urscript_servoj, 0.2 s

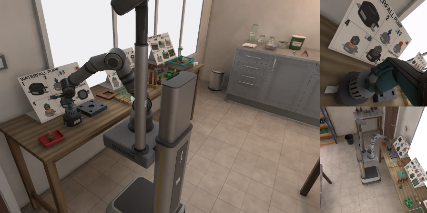R joints -45 21 -16 108 -44 43 94, 489 150 116, 1 -2 -100, 84 -54 2, 17, tips 13 22 105, 17 51 105, 4 52 106. Torso joints 514. Base. Camera -546 783 770, 46 -74 -49, -83 -55 6
servoj([-0.7904, 0.3685, -0.2840, 1.8859, -0.7689, 0.7432, 1.6405])
rq_move(202)
set_thumb([0.013, 0.022, 0.105])
set_index([0.017, 0.051, 0.105])
set_middle([0.004, 0.052, 0.106])
set_torso([0.514])
set_base([0.000, 0.000, 0.0000])

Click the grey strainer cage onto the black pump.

servoj([-0.7932, 0.3925, -0.2893, 1.8945, -0.7831, 0.7174, 1.6678])
rq_move(250)
set_thumb([0.014, 0.038, 0.100])
set_index([0.017, 0.041, 0.102])
set_middle([0.003, 0.046, 0.103])
